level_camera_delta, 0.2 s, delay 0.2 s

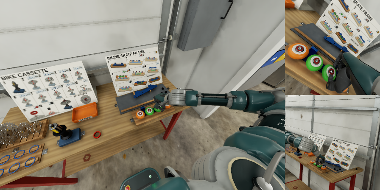R 105 527 370, 0 100 0, -43 0 90, 17, tips 17 24 107, 17 69 108, 7 43 74, -10 40 65, -22 40 58. Base. Head -23 48. Camera 574, 0 74 67, 100 0 0

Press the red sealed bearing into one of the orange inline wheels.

R467478485500496500499t500500500i500500500m500500500r500500501l501499502 B500500500 E501500
